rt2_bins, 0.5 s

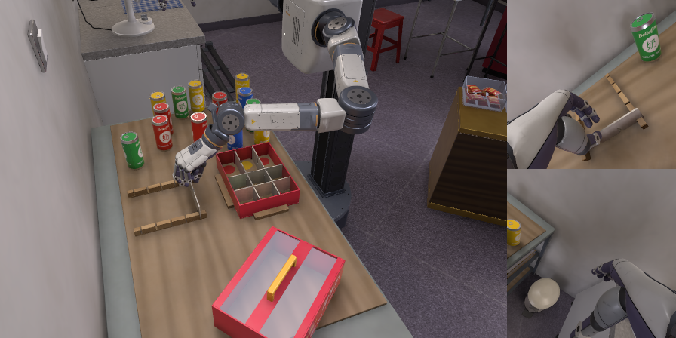R 480 -288 1133, 0 0 -100, 100 0 0, 96, tips 15 -12 123, 21 106 124, 4 106 125, -13 107 122, -28 104 102. L 627 443 909, 8 0 -100, -100 0 -8, 13, tips 15 -33 124, 24 -61 126, 6 -61 125, -10 -41 66, -21 -40 60. Camera 736 1254 1649, -26 -71 -66, -94 34 0

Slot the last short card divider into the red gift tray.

0 128 128 128 128 128 128 0 128 128 128 128 128 128 128 128 128 128 128 128 128 128 128 128 128 102 128 128 128 220 128 128 128 128 128 128 128 128 128 128 128 128 128 128 128
